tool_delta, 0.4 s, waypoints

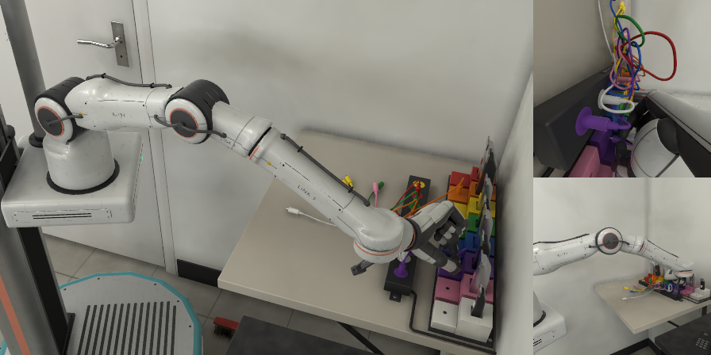R 440 867 860, 80 59 -12, 19 -7 98, 0, tips 24 52 155, 26 78 157, 9 64 89, -14 61 79, -31 60 72. Base. Camera 919, 1 61 79, 100 -2 0

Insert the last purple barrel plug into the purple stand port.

R505499500500500500501t501508497i501493496m500500500r500500500l501500500 B500500500
